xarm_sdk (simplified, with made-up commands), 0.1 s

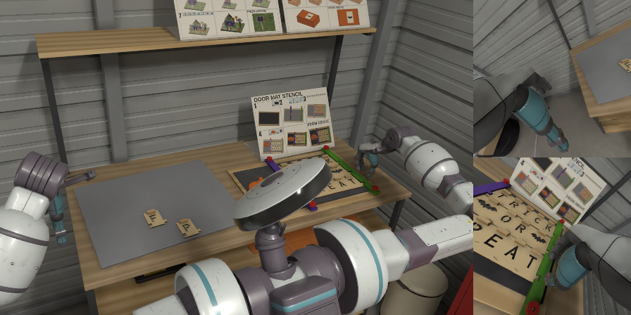R 609 -749 77, 0 -2 -100, 100 -3 1, 34, tips 21 31 153, 30 85 154, 6 85 155. L 455 476 303, 0 1 -100, -97 -26 0, 119, tips 21 14 152, 30 -130 154, 6 -130 154. Base. Camera -449 439 1021, 75 -40 -53, -44 -90 6
right.set_servo_cartesian([608.5, -748.6, 76.8, 179.7, 1.2, 88.1])
right.set_gripper_position(244)
right.move_thumb(20.7, 30.9, 152.9)
right.move_index(29.8, 85.4, 154.4)
right.move_middle(5.6, 85.4, 154.6)
left.set_servo_cartesian([454.9, 476.1, 303.3, -179.9, 0.4, -75.1])
left.set_gripper_position(850)
left.move_thumb(21.4, 13.5, 151.9)
left.move_index(29.9, -129.6, 153.6)
left.move_middle(5.8, -130.1, 154.5)
base.move(0.0, 0.0, 0.0)

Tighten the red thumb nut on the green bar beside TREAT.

right.set_servo_cartesian([570.1, -748.1, 76.9, 180.0, 0.7, 97.3])
right.set_gripper_position(246)
right.move_thumb(20.9, 30.7, 153.0)
right.move_index(29.9, 84.7, 155.1)
right.move_middle(5.7, 84.6, 154.5)
left.set_servo_cartesian([455.0, 476.0, 303.3, -179.9, 0.5, -75.1])
base.move(0.1, 0.0, 0.0)
